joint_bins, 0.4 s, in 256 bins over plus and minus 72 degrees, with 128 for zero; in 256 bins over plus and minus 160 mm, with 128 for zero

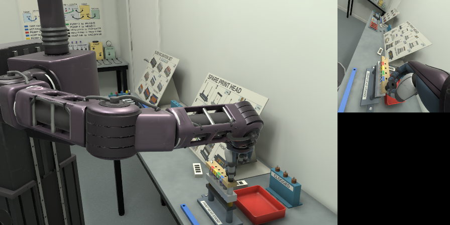R joints 90 17 -98 74 125 -60 -54, 496 66 154, -7 0 -100, -20 98 2, 14, tips 10 25 104, 20 51 105, 6 53 105, -8 34 49, -18 34 44. Torso joints 715. Base. Camera 676 -637 559, -42 85 -33, 90 43 -3

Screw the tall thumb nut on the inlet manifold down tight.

155 129 90 159 97 179 218 1 131 136 121 127 123 125 127 123 124 127 129 127 128 128 128 128 128 128 128
